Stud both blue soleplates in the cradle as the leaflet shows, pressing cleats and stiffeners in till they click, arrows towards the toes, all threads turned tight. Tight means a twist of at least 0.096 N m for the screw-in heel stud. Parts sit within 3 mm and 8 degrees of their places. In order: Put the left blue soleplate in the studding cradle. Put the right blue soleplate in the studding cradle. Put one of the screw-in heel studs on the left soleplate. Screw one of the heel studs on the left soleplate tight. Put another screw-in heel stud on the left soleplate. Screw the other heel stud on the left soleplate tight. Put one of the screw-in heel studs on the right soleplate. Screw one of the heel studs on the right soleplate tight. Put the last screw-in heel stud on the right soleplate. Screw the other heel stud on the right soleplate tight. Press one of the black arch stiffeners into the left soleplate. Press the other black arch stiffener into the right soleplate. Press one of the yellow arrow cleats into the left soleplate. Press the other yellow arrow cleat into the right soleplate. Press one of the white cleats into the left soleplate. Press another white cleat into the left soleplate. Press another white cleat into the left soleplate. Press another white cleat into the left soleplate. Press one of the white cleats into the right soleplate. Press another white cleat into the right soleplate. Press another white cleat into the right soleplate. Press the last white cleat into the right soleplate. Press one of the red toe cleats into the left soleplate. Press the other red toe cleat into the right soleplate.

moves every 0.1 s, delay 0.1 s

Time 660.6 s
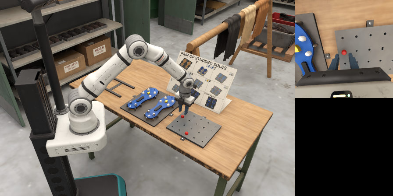C536 R555746547500600500575500434030e487626528

hold
hold
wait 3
R500506500
R500512500
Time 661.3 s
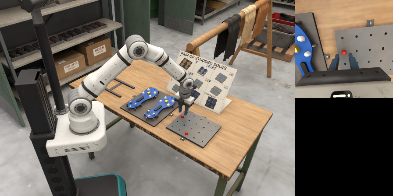C536 R555747547500600500575500434030e487627528

R500516500
R500515500
R499511500
R499508500
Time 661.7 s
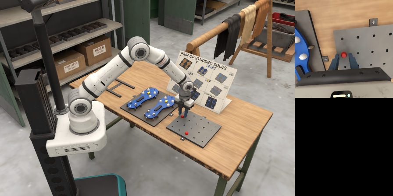C536 R555753547500600500575500434030e490630529

hold
R500501500
hold
R500500500500500500470
hold
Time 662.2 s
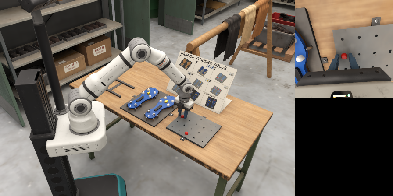C536 R555754547500600500575500434030e490630529

hold
hold
hold
hold
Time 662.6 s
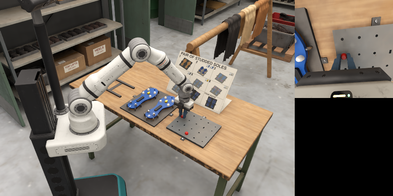C536 R555755547500600500575500434018e490630529

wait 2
R500495500
R500489500
R499480500
R498473503
R492468512
